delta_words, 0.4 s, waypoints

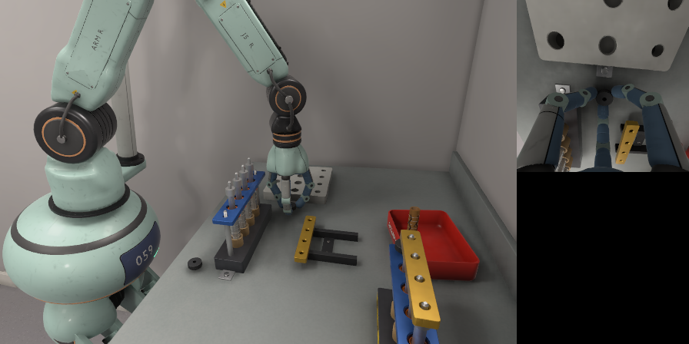R 43 384 653, 0 100 1, 75 1 -67, 24, tips 0 -18 147, 20 12 146, -16 10 147. Base. Camera 406, -3 41 91, 100 7 0

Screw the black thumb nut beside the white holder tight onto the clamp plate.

R left 10 up 75 away 2 ccw 12 close 18t500508496i488493495m510493494 B499500500
